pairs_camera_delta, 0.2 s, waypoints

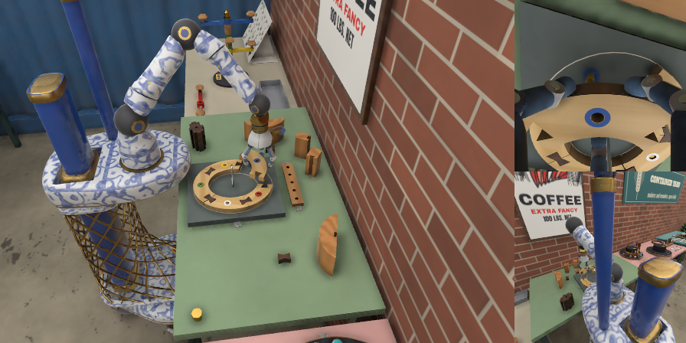R 12 -40 1491, 2 75 66, -13 66 -74, 62, tips 0 -36 145, 31 18 146, -41 21 147. Base. Camera 1068, -2 -74 -67

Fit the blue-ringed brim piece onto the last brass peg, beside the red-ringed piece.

position x=+1 y=+10 z=+33 rotation rx=+0.1 ry=-9.6 rz=-8.7 grip=-15 thumb thumb_x=-1 thumb_y=+9 thumb_z=-2 index index_x=-12 index_y=+2 index_z=-2 middle middle_x=+24 middle_y=-14 middle_z=-7 | base forward=-1 left=+0 turn_left=+0.0
